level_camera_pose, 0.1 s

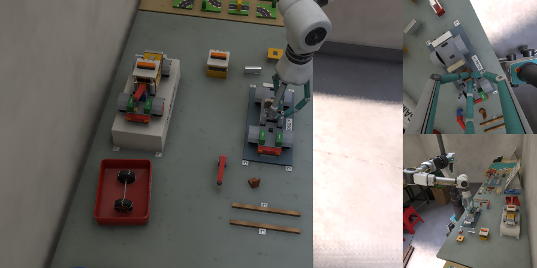R 233 949 812, -3 100 3, 37 4 -93, 3, tips 0 -8 199, 6 4 199, -7 4 199. Camera 1016, 3 79 61, 100 -3 0
R558737453497600503537504407003t500500500i500500500m500500500

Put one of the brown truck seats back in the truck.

R558738453497600503537504407000t500509497i489493495m513490494
